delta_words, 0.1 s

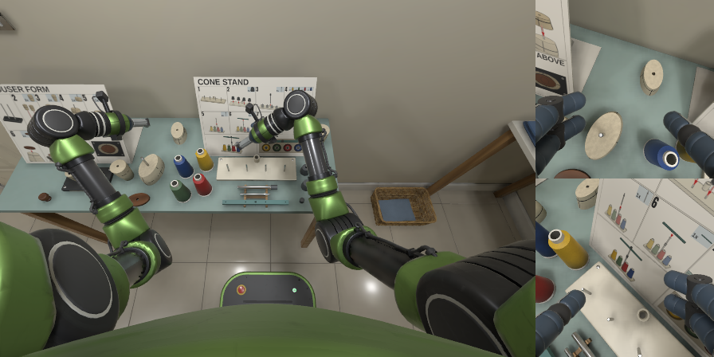R -67 645 490, -48 77 41, 65 0 76, 69, tips 0 -44 145, 12 43 146, -12 43 146. L -420 587 479, -13 80 58, 97 -1 23, 69, tips 0 44 145, 12 -43 147, -12 -42 146. Base. Camera 1595, 0 89 46, 100 0 0

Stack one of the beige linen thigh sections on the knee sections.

R right 0 open 1t500500500i500500500m500500500 L right 0 tipaway 0 open 1t500500500i500499500m500499500 B500442500
